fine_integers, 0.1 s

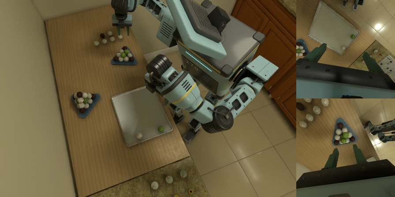R 242 -490 229, 1 0 -100, -72 69 -1, 44. L 431 -3 326, 0 0 -100, 0 100 0, 110. Base. Camera 772 315 1151, -32 -35 -88, -74 68 -1
24195,-48989,22931,-12292,28857,-88,4393,43108,-347,32560,14,-31405,-51,11000,0,0,0

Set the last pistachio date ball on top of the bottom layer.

24287,-48949,22831,-12226,28883,-23,4393,43120,-338,32570,14,-31402,-51,11000,-3,4,0
